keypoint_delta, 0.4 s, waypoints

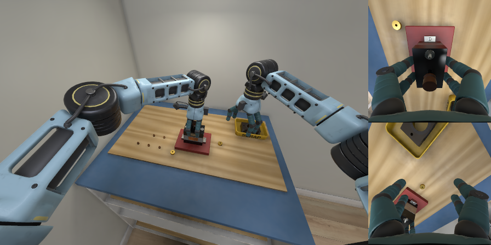R 239 384 419, -1 100 -1, 51 0 -86, 91, tips 19 -53 131, 19 54 132, -19 54 131, -19 -55 132. L 45 424 429, 0 100 0, 23 0 97, 50, tips 19 33 131, 19 -33 131, -19 -33 131, -19 33 131. Base. Camera 1385, 0 67 74, 100 0 0

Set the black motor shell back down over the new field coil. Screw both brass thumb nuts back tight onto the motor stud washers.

R500499500516499472482499530t500519500i500483500m500481500r500517500 L500499500503499512497499486t500507500i500493500m500492500r500507500 B500500500
